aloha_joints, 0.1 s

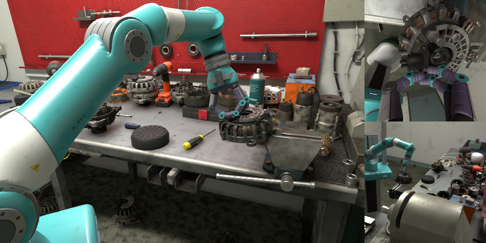R joints -30 48 46 -55 108 33, 526 183 177, 15 -33 -93, 79 -53 31, 0, tips 0 -8 108, 10 9 110, -10 -7 106. Torso joints 587. Camera 202 -319 409, 33 87 -37, 93 -37 -5
[-0.529, 0.840, 0.799, -0.966, 1.879, 0.571, 0.00, 0.000, -0.008, 0.108, 0.010, 0.009, 0.110, -0.010, -0.007, 0.106, 0.587]

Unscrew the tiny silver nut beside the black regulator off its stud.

[-0.506, 0.855, 0.785, -0.956, 1.847, 0.520, 0.00, 0.000, 0.016, 0.085, 0.010, -0.014, 0.092, -0.010, -0.017, 0.094, 0.587]
